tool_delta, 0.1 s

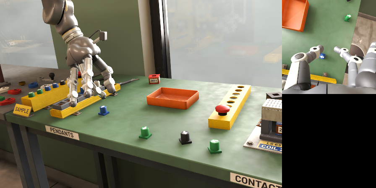R -138 276 879, 43 87 -23, -40 -5 -92, 32, tips 0 -29 176, 30 125 157, 0 26 178, -30 124 157. Base. Camera 371, -3 32 95, 100 10 0

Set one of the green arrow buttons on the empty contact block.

R536524521492498514501t500500500i500499501m500501500r500499500 B500500500
